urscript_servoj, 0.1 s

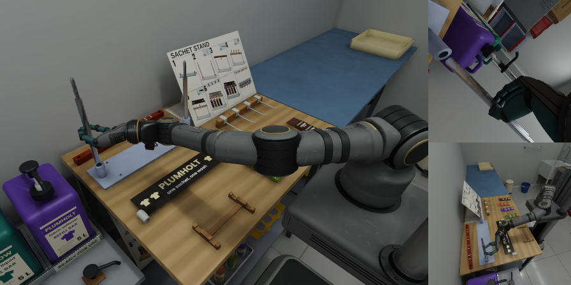R joints -58 90 -69 61 6 -51 -24, 685 373 187, 98 19 0, -19 98 0, 11, tips 12 26 105, 17 50 105, 3 51 105. Torso joints 587. Base. Camera 58 588 628, 50 -59 -63, -74 -67 4
servoj([-1.0159, 1.5789, -1.1970, 1.0618, 0.1000, -0.8981, -0.4272])
rq_move(219)
set_thumb([0.012, 0.026, 0.105])
set_index([0.017, 0.050, 0.105])
set_middle([0.003, 0.051, 0.105])
set_torso([0.587])
set_base([0.000, 0.000, 0.0000])

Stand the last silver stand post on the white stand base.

servoj([-1.0014, 1.6011, -1.1835, 1.0343, 0.1162, -0.8925, -0.4426])
rq_move(255)
set_thumb([0.013, 0.037, 0.102])
set_index([0.017, 0.043, 0.103])
set_middle([0.004, 0.048, 0.104])
